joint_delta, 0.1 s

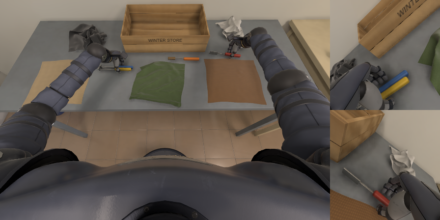R joints 60 28 -48 31 53 -42 2, 747 -400 17, 2 0 -100, 100 -9 2, 29, tips 16 25 124, 21 68 126, 4 69 125, -12 69 121, -27 71 110. L joints 40 37 -45 82 34 -60 30, 641 258 17, 0 0 -100, -100 5 0, 45, tips 15 -17 124, 21 -77 125, 4 -77 125, -12 -78 122, -28 -79 110. Torso joints 710. Base. Head 0 66. Camera 109 0 598, 41 0 -91, 0 -100 0

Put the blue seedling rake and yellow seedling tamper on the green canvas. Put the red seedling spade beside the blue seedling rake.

R499501500502499500501485t499510500i500494500m500490500r500489500l500490500 L499501500501499500501481t500488500i500512500m500512500r500512500l500510500 B500500500
